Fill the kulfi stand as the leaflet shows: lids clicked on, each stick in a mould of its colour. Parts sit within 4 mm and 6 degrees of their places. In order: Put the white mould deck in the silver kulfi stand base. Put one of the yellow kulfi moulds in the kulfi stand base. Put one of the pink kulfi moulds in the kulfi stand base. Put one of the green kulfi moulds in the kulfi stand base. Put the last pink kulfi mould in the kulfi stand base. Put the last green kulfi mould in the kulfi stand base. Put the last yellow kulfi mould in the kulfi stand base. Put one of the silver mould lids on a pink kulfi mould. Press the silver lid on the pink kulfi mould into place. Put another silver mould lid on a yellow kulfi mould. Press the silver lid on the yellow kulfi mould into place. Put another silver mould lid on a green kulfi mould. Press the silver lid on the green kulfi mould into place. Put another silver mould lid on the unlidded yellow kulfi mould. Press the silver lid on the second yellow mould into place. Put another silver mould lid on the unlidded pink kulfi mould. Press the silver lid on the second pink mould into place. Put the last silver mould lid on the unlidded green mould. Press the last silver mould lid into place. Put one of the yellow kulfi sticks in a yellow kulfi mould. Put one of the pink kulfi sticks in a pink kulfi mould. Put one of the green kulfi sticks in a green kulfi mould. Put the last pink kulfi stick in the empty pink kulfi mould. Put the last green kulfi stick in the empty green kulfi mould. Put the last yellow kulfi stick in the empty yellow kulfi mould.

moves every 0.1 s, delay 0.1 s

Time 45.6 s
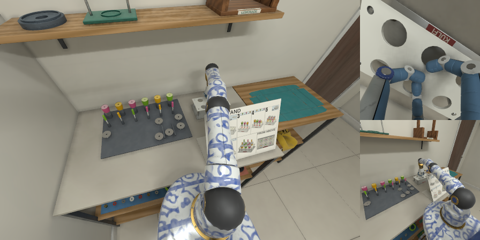C550 R555676435515599502404515475014t500500627i523506631m479505631e538608353 E486550

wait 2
R499499499
hold
R500499500
hold
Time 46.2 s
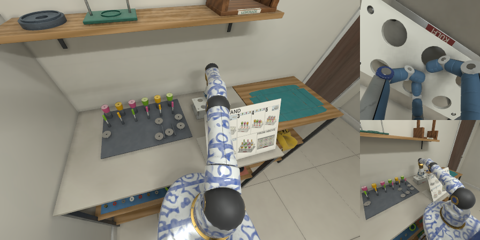C550 R555675435515599502404516475014t500500627i522506631m479505631e538607353 E486550

hold
hold
R500502500
R500505500
R500505500
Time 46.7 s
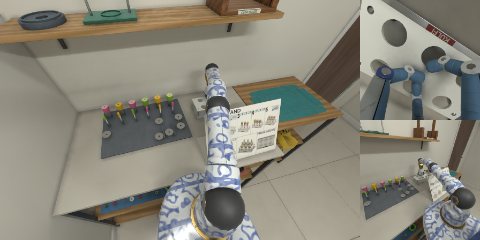C550 R555676435515599502404515475014t500500627i522506631m479505631e538608353 E486550

R500503499
R500502500
R500500500
hold
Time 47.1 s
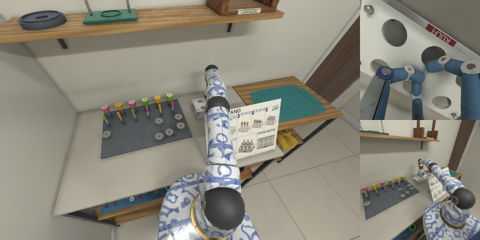C550 R555678435515599502404516475014t500500627i523506631m479505631e538608353 E486550

hold
R500500499500499500500
Ri487496493m512496493
R500500500500500500500t500494502i491498495m509498495
